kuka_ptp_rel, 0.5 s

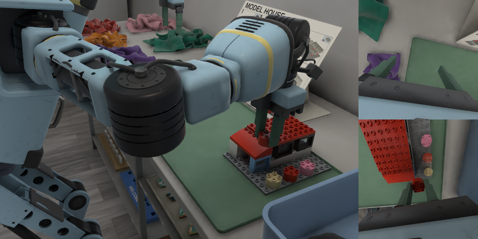R joints 109 80 -76 103 91 -96 16, 443 -484 115, 0 1 -100, 12 -99 -1, 30. L joints 135 40 -103 87 103 -89 46, 564 241 162, 0 0 -100, 0 -100 0, 110. Torso joints 402. Base. Camera 21 -935 490, 38 78 -50, 90 -44 0

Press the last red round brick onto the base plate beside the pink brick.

R: PTP_REL {A1 3.28, A2 -18.32, A3 -3.04, A4 -31.57, A5 -4.04, A6 0.48, A7 -9.42}
R: GRIP(0.6)
